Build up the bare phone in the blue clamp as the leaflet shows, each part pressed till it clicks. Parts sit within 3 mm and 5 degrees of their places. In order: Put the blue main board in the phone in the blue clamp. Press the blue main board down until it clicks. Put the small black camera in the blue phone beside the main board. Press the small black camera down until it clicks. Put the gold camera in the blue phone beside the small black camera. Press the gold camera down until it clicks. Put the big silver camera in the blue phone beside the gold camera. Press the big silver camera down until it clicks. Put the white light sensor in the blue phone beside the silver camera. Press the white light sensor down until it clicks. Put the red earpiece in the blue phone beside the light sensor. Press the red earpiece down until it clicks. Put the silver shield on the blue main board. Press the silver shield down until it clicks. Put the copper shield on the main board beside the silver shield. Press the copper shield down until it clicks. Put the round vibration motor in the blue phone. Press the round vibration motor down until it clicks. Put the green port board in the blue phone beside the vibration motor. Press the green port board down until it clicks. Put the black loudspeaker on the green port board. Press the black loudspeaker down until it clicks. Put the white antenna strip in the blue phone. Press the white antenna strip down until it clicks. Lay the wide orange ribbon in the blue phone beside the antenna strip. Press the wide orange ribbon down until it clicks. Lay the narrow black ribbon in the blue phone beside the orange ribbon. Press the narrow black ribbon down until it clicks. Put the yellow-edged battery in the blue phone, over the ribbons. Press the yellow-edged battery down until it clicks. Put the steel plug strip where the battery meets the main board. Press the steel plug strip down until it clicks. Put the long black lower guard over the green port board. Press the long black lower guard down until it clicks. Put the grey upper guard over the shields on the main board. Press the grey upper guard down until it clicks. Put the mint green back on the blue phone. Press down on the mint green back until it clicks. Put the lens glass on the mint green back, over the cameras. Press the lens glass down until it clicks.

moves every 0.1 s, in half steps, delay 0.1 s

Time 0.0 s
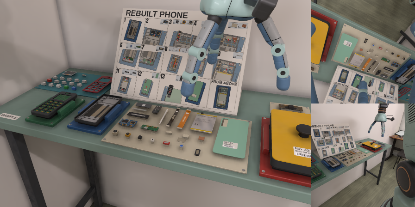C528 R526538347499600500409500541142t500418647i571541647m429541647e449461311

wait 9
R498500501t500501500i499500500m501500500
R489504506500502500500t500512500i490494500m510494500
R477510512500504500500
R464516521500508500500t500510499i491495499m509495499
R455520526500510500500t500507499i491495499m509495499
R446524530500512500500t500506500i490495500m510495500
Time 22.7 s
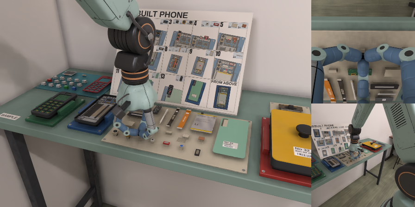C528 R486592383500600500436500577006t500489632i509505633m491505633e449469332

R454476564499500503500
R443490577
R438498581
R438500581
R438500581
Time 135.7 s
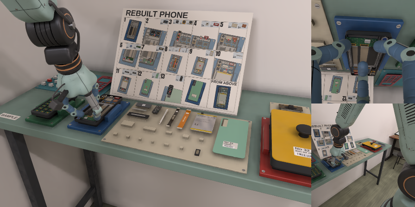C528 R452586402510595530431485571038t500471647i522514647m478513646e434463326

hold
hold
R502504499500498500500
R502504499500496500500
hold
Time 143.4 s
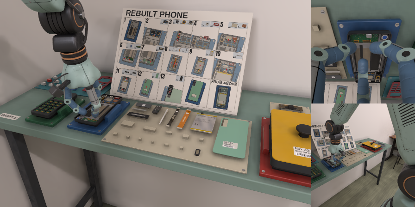C528 R453585402507599512438495578023t500480646i517510646m483510647e435465330

R554490474497510504500t500501500i500501500m501499500
R575496466497514504500t500504498i496498498m505497497
R588500461496516502500t500501500i498499500m501499500
R593500459495516503500t500503499i497498499m504498498
R596500455495518503500t500505498i493496497m507496497
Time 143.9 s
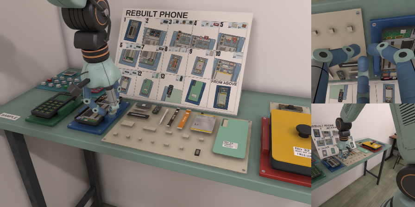C528 R469582395505599510447495584012t500487646i513507645m489507645e440464327

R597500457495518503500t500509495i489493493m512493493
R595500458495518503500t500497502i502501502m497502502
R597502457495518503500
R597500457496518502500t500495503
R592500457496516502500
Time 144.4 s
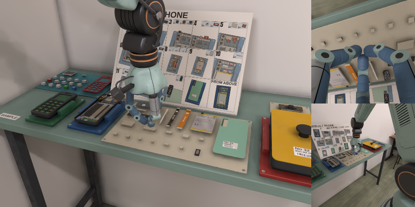C528 R495583383502600504462497592008t500487646i510506645m491505645e449467327

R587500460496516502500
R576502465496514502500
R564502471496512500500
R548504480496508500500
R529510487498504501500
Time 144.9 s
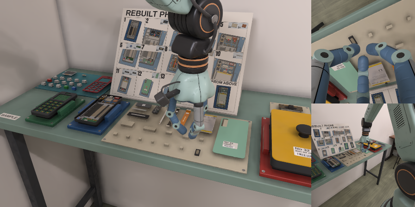C528 R518583372500600501475499597012t500486647i512507647m488507646e460472327

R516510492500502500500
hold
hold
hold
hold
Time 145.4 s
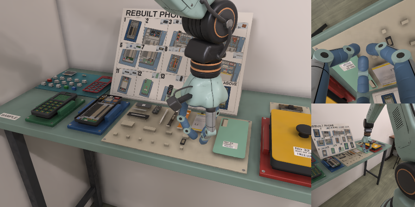C528 R522584370500600500477500597012t500486647i512507647m488507646e463474328

R495494512500502500500t500495500i504502500m496502500
R487488523t500491500i507505500m492504500
R480490535500504500500i507504500m493504500
R477498543500506500500
R481508537
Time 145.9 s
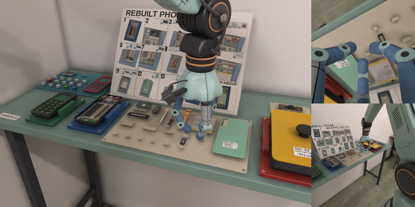C528 R519583375500600500479500598026t500478647i518510646m482510646e462473329

R488512520
R495508507
hold
hold
R500512500
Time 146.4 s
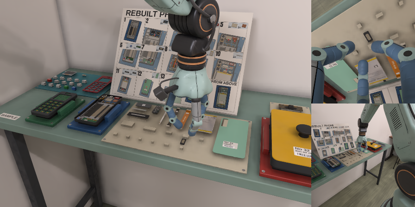C528 R516584380500600500481500598030t500477647i520511647m480511646e462475331

R502524499
R502534499
R500536500500502500500
R500530500
R500522500
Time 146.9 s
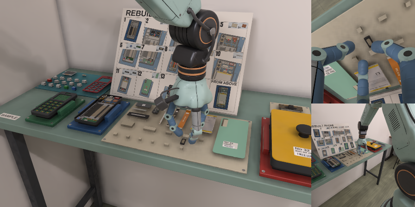C528 R517591380500600500481500598030t500477647i520511647m480511646e464477333

R500510500
hold
hold
hold
Rt500506500i496498500m504498500
hold
